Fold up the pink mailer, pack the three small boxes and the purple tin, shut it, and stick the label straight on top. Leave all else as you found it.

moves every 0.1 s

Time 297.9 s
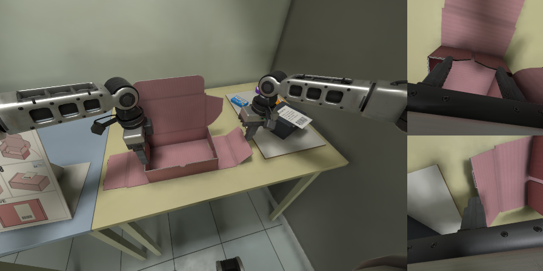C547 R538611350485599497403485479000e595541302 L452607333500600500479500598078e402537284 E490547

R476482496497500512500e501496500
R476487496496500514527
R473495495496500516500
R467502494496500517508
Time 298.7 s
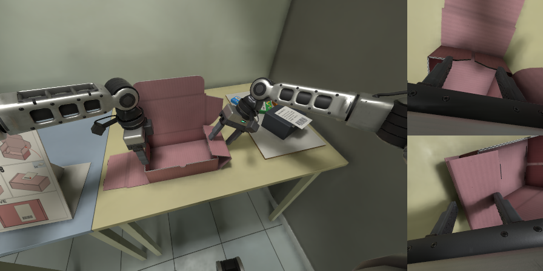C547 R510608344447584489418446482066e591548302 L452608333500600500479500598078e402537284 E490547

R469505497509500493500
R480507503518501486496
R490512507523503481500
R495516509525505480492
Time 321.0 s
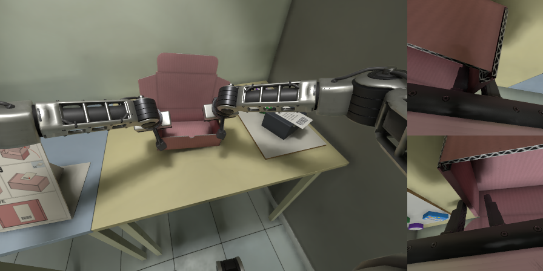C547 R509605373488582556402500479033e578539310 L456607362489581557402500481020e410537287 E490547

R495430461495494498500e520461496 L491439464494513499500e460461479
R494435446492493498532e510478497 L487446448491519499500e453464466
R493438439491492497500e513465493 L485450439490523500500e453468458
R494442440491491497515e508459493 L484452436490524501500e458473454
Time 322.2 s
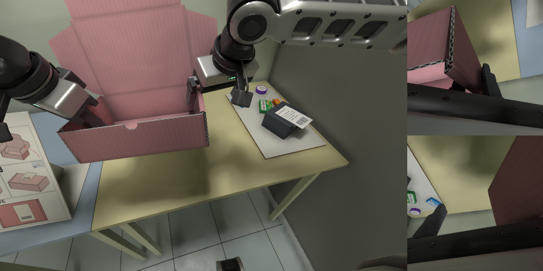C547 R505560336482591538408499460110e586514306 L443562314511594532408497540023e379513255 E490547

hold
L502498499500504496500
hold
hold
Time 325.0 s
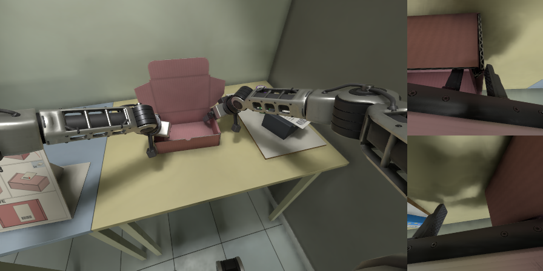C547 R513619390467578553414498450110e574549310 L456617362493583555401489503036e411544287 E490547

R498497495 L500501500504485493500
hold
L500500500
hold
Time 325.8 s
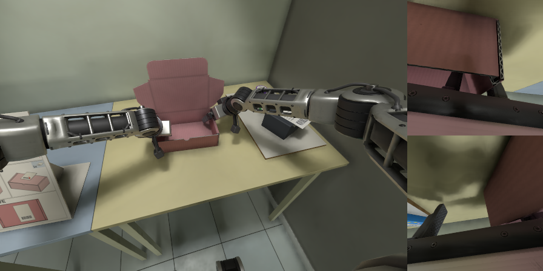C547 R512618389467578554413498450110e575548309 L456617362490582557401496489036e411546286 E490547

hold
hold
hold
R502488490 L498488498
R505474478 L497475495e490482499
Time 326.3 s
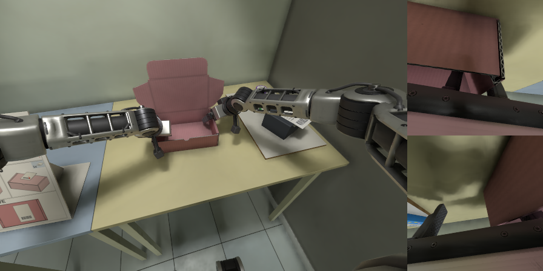C547 R513617387467578553413498450110e577547309 L456616361490582557401496489036e410545286 E490547

R509459466 L497460491
R509455459500501500491 L498454487
R501463456498504499500e527480489 L496461483498503500500
R491475453496508498480e511485496 L495472477496507500500
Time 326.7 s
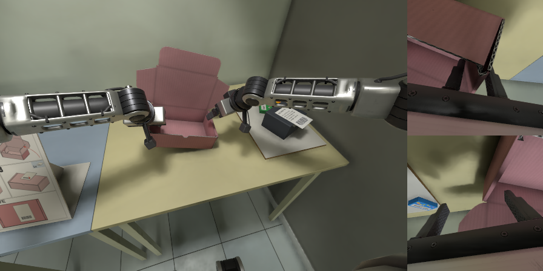C547 R515600371469578554412498452101e591539304 L455599356491582556400496491036e403535284 E490547

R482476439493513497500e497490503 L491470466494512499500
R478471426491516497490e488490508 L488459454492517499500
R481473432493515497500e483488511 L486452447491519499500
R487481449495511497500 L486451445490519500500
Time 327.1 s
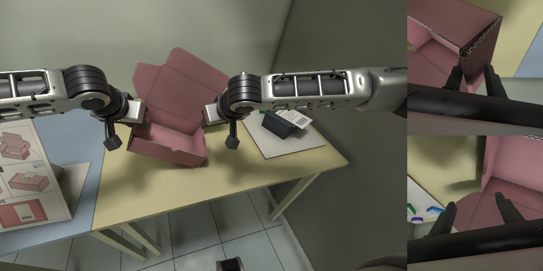C547 R508590347481584551405497469070e588534306 L451585341502587550401496510036e388525272 E490547

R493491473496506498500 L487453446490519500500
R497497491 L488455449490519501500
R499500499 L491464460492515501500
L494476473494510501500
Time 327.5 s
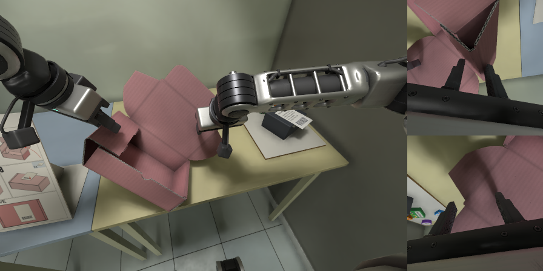C547 R506586337487586549403498477070e585533308 L445564317513593535408499538037e379517257 E490547

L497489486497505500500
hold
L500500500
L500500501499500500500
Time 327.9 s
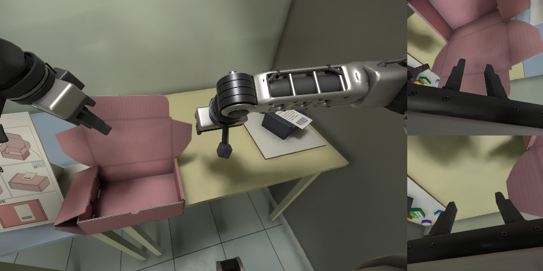C547 R506586337487586549403498476070e585533308 L444561313515594532410500543036e377517254 E490547

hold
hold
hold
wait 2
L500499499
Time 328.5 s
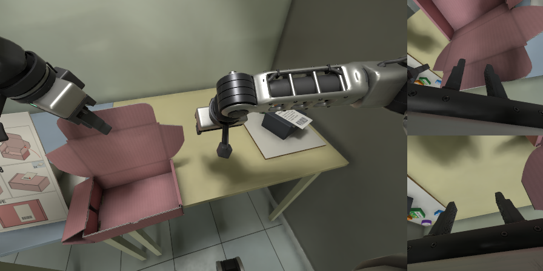C547 R506586337487586549403498476070e585533308 L444561313515594531410500543036e378517254 E490547

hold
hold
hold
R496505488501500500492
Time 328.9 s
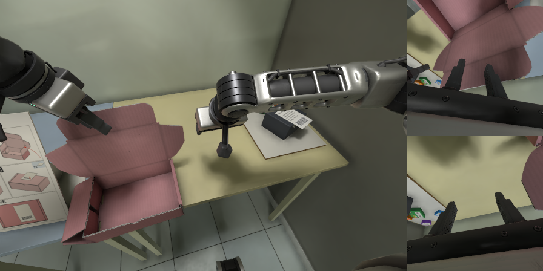C547 R506586337487586549403498476070e585533308 L444561313515594531410500543036e378516254 E490547

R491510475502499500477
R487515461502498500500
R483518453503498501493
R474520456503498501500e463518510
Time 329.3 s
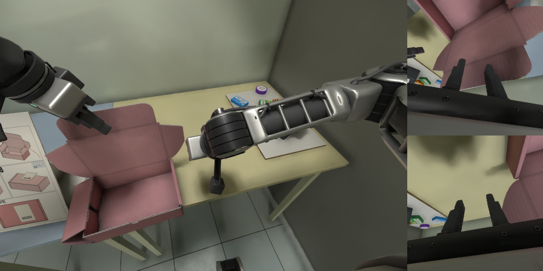C547 R500592322485584552403499474040e578539310 L444561313515594531410500543036e378516254 E490547

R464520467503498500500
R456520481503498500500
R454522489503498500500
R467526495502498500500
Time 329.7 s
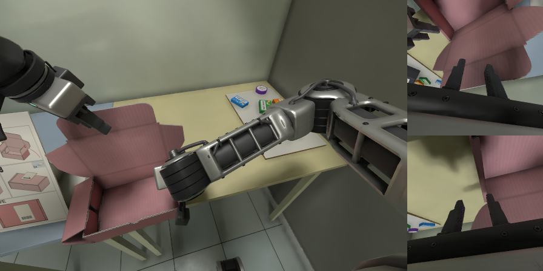C547 R483601312484582555404500472040e556547313 L444561313515594531410500543036e378516254 E490547

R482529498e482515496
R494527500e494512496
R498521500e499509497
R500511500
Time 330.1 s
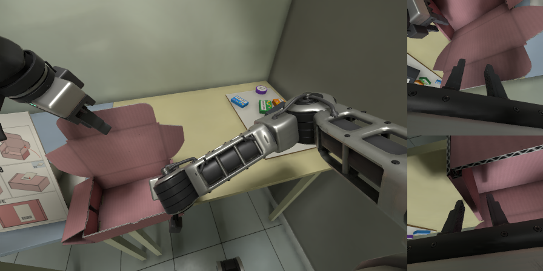C547 R478613311483581556404500471040e551553311 L444561313515594531410500543036e378516254 E490547

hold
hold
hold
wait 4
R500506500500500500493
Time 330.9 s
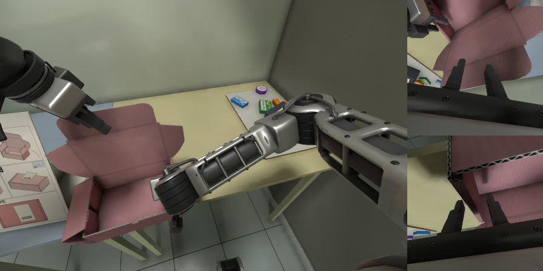C547 R478613311483581556404500470040e551553311 L444561313515594531410500543036e378516254 E490547

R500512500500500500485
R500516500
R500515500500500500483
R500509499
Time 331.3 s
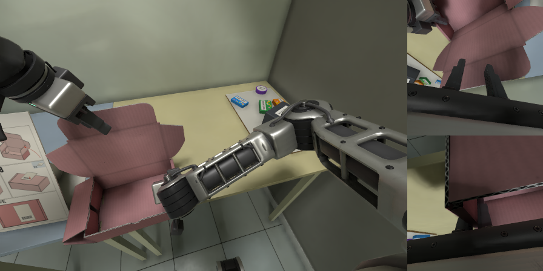C547 R478618312483581556404500471009e551556310 L444561313515594531410500543036e377516254 E490547

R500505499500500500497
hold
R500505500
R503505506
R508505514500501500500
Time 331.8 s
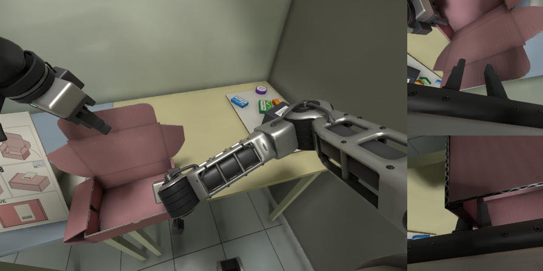C547 R478618313482581556405500470009e552556310 L444561313515594531410500543036e378517255 E490547

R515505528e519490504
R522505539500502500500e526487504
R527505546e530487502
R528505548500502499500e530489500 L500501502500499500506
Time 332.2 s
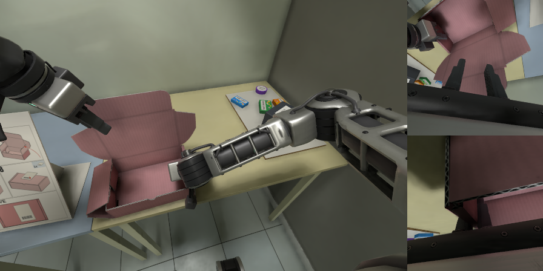C547 R487618328483581556404499472009e561551312 L444561313515594531410500543036e378517254 E490547

R528505549500503499500e526489499 L502506508498497498500
R529505549e523491498 L504512516496495496516
R529505549500502499500e521491498 L507520528493491493500e511504521
R529505549500503499500e517492498 L509527537491487491515e516507528
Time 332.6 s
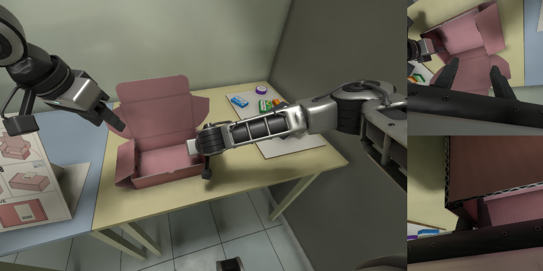C547 R496618345485581557403500474009e572546311 L445566320518595527407508535057e380518260 E490547

R528504549500503500500e513493498 L510531542489484490500
R528504548e511494498 L511532543489483489515
R527504545500502500500e507495499 L511532544489484489500
R525504541500503499500 L511532544489484489515
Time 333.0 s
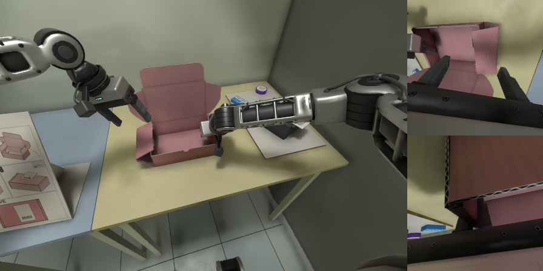C547 R508618367486581557403499477009e576543311 L451581340529595515404528506101e390524273 E490547

R520504532 L511531543489484489500
R514504522 L510530540490485490506
R509506511 L508523532493488492500
L506516522495492495500
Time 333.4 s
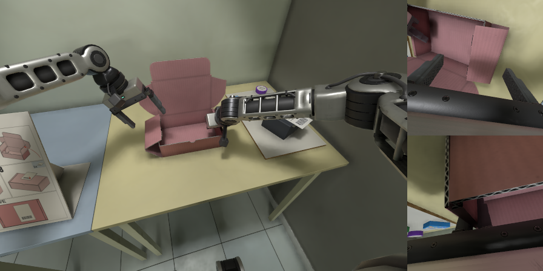C547 R512618374487581557402500478009e576543311 L454592355539592509410540483108e403533284 E490547

R503507501 L503508511498496497500
L501503504
hold
hold
hold
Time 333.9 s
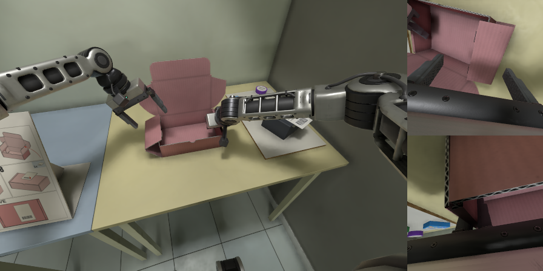C547 R512618374487581557402500478009e576543311 L455593357540591509411541481108e406535286 E490547

hold
hold
L500501502
hold
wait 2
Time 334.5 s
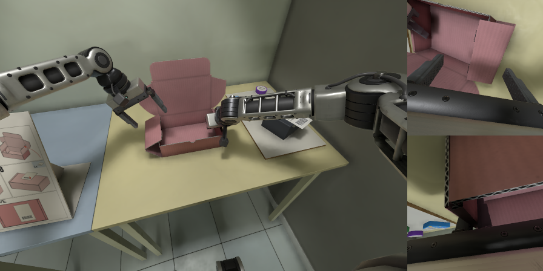C547 R512618374487581557402500478009e576543311 L455593357540591509411541481108e406535286 E490547

L500517499500499500500
L500533498
L502537499
L506528501500500500488e508511503
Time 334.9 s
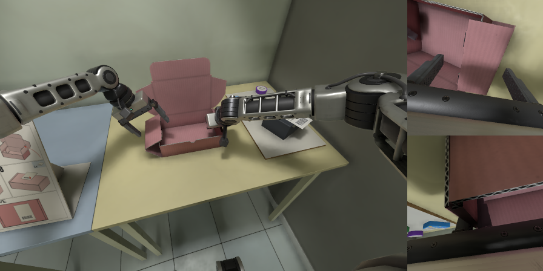C547 R512618374487581557402500478009e576543311 L456605356540591509411541480108e407540286 E490547

L510515503500500498500
L513503504501500495475
L511499503502500493500
L508501503502500493486
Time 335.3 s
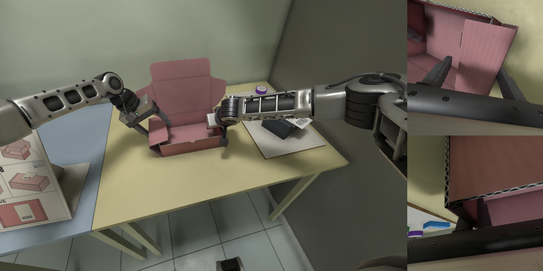C547 R512618374487581557402500478009e576543311 L460607357545588510414547481080e408543286 E490547

L505505502501499493500
L506507502502500495500
L508507506507500506500
L511507509511499519496
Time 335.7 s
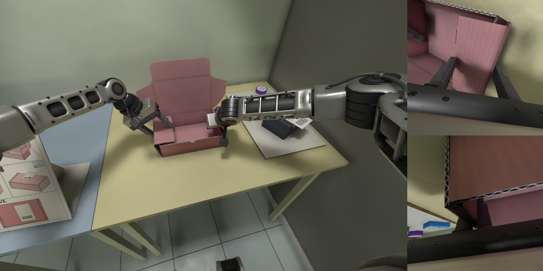C547 R512618374487581557402500478009e576543311 L462609358548587515415550483067e409545286 E490547

L508510511513496527500
L502514510514495529491
L498516508515494527500e521481512
L497516506516493523490e522488511
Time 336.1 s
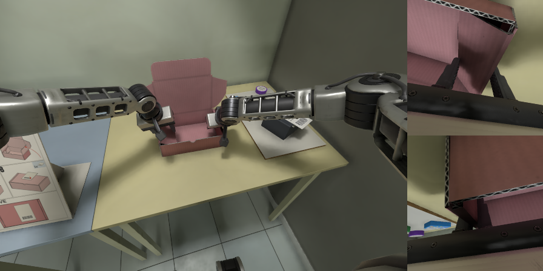C547 R513618375488581557402500479009e576543311 L462615362504592538402512483044e415537291 E490547

L495515504516494518489
L496514502515495513490
L494512501512497507490
L495510500508499503489
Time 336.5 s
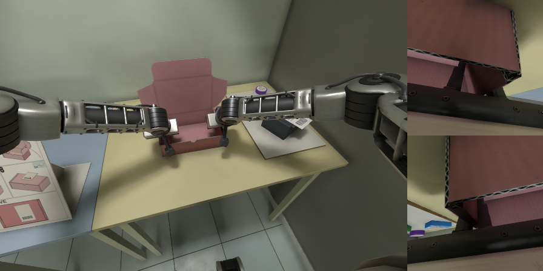C547 R513618375488581558402500479009e576543311 L460619363487582556402500478024e420537292 E490547

L493506499
L494502498501500500476
L493501498
L496498500
